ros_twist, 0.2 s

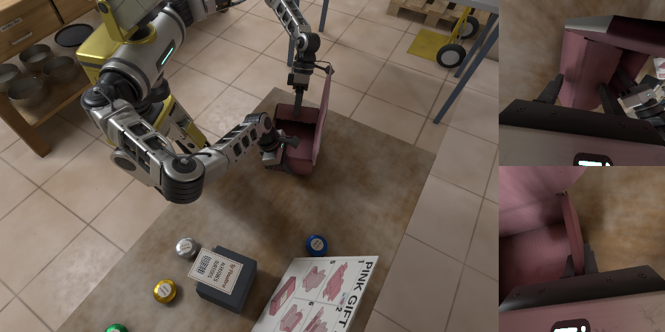R 501 -97 21, 48 3 -88, 5 -100 -1, 9. L 482 104 78, 4 -53 -85, 5 -85 53, 67. Base. Camera 552 -661 846, -17 54 -82, 96 27 -2

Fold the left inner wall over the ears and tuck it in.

right_twist: {linear: {x: 0.000, y: 0.000, z: 0.000}, angular: {x: 0.00, y: 0.00, z: 0.00}}
right_gripper: {position: 0.008}
left_twist: {linear: {x: 0.004, y: -0.042, z: -0.050}, angular: {x: 0.37, y: 0.02, z: 0.00}}
left_gripper: {position: 0.070}
cmd_vel: {linear: {x: 0.000, y: 0.000}, angular: {z: 0.00}}
